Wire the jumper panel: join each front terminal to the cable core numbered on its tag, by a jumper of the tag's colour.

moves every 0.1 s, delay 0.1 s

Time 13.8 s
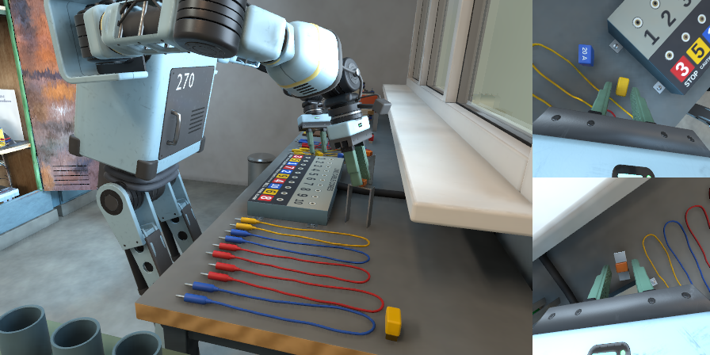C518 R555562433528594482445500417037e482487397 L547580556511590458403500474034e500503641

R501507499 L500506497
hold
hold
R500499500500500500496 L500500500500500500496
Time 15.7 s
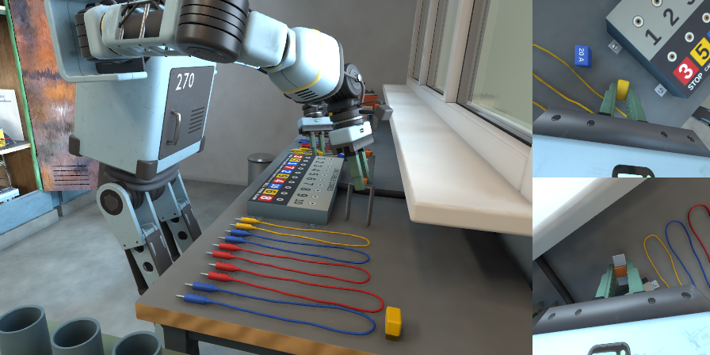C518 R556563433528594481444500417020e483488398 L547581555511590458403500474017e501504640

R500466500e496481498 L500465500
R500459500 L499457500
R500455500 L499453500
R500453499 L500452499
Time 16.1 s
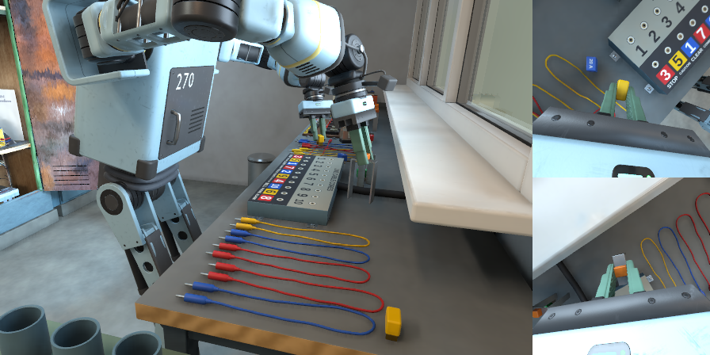C518 R556548433528594482444500417020e481481397 L547565556512590458403500474017e499500642

R500454499e495477501 L500453499
R500455500e496477503 L500453500
R501454500e497479504 L501454500
R506460499e499483506 L507461497
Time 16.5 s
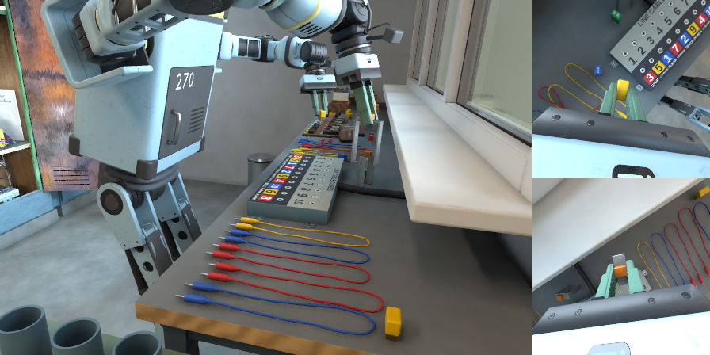C518 R556525433528594481444500417020e478469398 L548542556512590458403501474017e498493644

R513467497 L516469495
R525480493 L529482492
R536492491 L540494490
R542499489 L546499488e528499475
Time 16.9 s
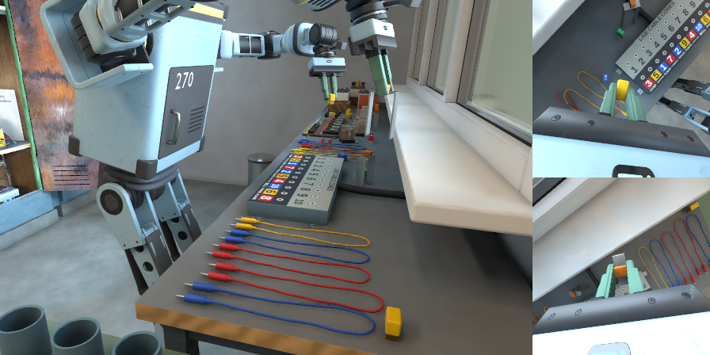C518 R563515431528594482444500417020e480466401 L556533553511590458403500474017e503492640

R543500489 L547499488e527498474
R538502490 L546499488e526499472
R530507493 L546500488e526501469
R519508496 L547499488e524499467
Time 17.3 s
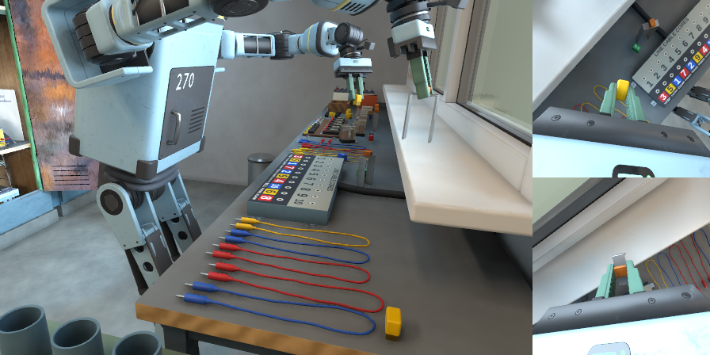C518 R580516426527594482444500417020e490470414 L576533548511590458403499474017e515492628

R508512498 L547500488
R502510498 L547499488
R500509499 L545500488
R500506500 L541502489
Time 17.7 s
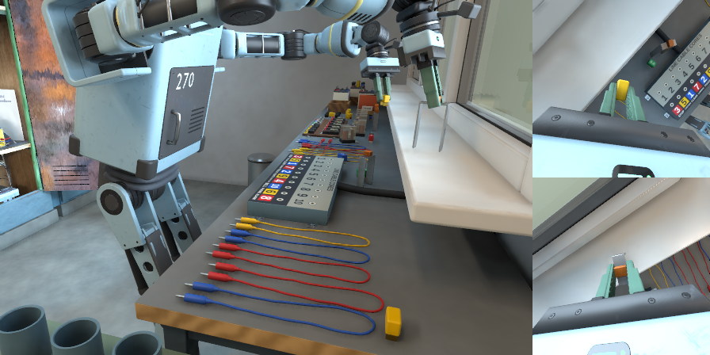C518 R584520425528594481444500417020e493474418 L596533542510590458403499474017e526492612

R500503501 L534505492
R499502500 L521509496
R499501500 L510511499
L503511500
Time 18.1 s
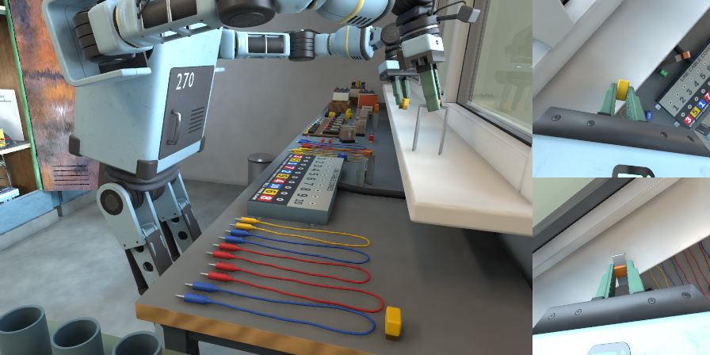C518 R584522425528594481444500417020e493474418 L608536539510590458403499474017e532492596

L501509500500500499500
L500507500
L500504500
L500502500
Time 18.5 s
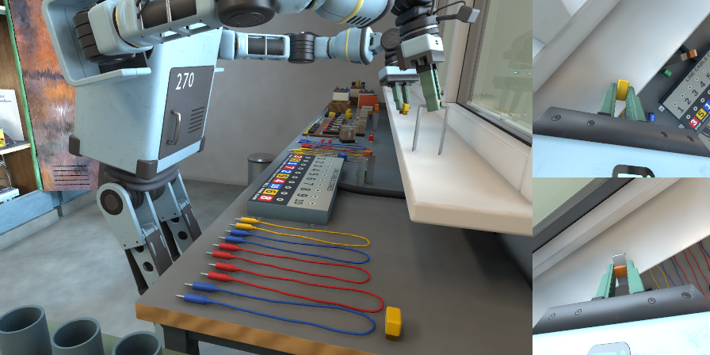C518 R584522425528594481444500417020e493474418 L608540539511590458403500474017e532494595

hold
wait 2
L500501500
L500502500
L500502500
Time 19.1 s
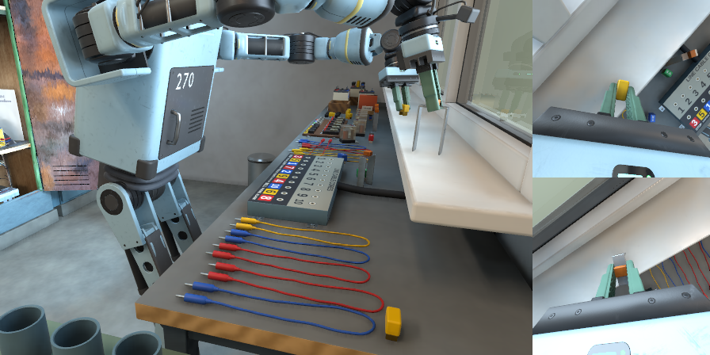C518 R583522425528594481444500417020e493474418 L608540539511590458403500474017e532494595

hold
hold
L500501500
L500503500
hold
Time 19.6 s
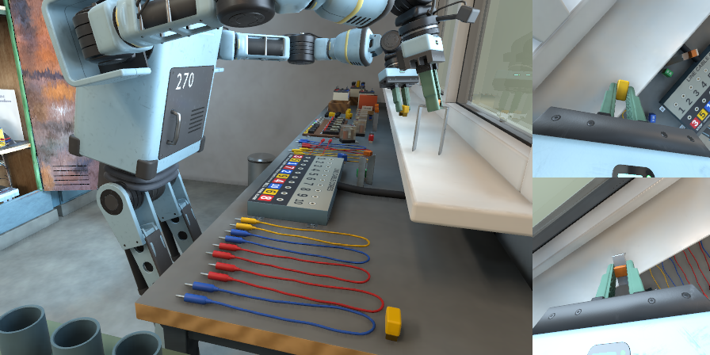C518 R583522425528594481444500417020e493474418 L608541539511590458403500474017e532495596

hold
hold
R500501500500500500490 L500501500500500500490
R500501500500500500512 L500500500500500500512
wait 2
